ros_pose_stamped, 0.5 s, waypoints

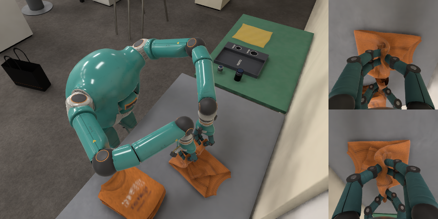R 564 -109 122, 14 3 -99, -97 22 -13, 3, tips 0 -9 143, 12 10 145, -12 10 145. L 589 -3 121, 11 -8 -99, 97 -21 12, 2, tips 0 10 143, 12 -10 145, -12 -9 145. Base. Camera 710 -526 1000, -34 53 -78, 84 54 0
right_pose: {position: {x: 0.5645, y: -0.1094, z: 0.1223}, orientation: {x: -0.624, y: 0.778, z: -0.033, w: 0.064}}
right_gripper: {position: 0.0026}
right_thumb: {thumb_x: 0.0000, thumb_y: -0.0093, thumb_z: 0.1430}
right_index: {index_x: 0.0115, index_y: 0.0103, index_z: 0.1447}
right_middle: {middle_x: -0.0115, middle_y: 0.0104, middle_z: 0.1450}
left_pose: {position: {x: 0.5891, y: -0.0028, z: 0.1207}, orientation: {x: 0.778, y: 0.625, z: 0.018, w: 0.063}}
left_gripper: {position: 0.0021}
left_thumb: {thumb_x: 0.0000, thumb_y: 0.0099, thumb_z: 0.1428}
left_index: {index_x: 0.0115, index_y: -0.0095, index_z: 0.1449}
left_middle: {middle_x: -0.0115, middle_y: -0.0091, middle_z: 0.1446}
base: {forward: 0.0000, left: 0.0000, turn_left: 0.000}

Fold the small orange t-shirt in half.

right_pose: {position: {x: 0.5962, y: -0.1173, z: 0.0896}, orientation: {x: -0.621, y: 0.778, z: -0.049, w: 0.077}}
right_gripper: {position: 0.0000}
right_thumb: {thumb_x: 0.0000, thumb_y: 0.0115, thumb_z: 0.1312}
right_index: {index_x: 0.0115, index_y: -0.0066, index_z: 0.1367}
right_middle: {middle_x: -0.0115, middle_y: -0.0063, middle_z: 0.1371}
left_pose: {position: {x: 0.6211, y: -0.0112, z: 0.0877}, orientation: {x: 0.776, y: 0.624, z: 0.031, w: 0.082}}
left_gripper: {position: 0.0000}
left_thumb: {thumb_x: 0.0000, thumb_y: -0.0103, thumb_z: 0.1315}
left_index: {index_x: 0.0115, index_y: 0.0069, index_z: 0.1374}
left_middle: {middle_x: -0.0115, middle_y: 0.0058, middle_z: 0.1373}
base: {forward: -0.0006, left: -0.0004, turn_left: 0.000}
